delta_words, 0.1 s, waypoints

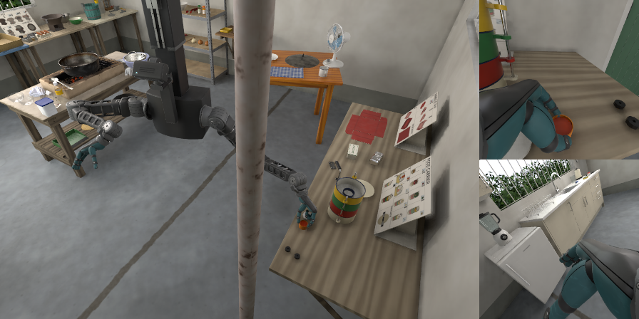R -758 922 997, -4 55 -83, -98 12 13, 96, tips 15 -12 123, 21 106 124, 4 106 125, -13 107 122. L 321 1188 853, -31 78 -54, -87 0 49, 22, tips 15 -20 125, 15 -71 125, 6 -44 67, -10 -40 60. Base. Camera 1219, 0 66 75, 100 1 0

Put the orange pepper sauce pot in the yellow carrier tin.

R up 1 L right 5 up 52 away 1 tipaway 0 close 15t501488498i502512498m500500497r500499497 B500500500
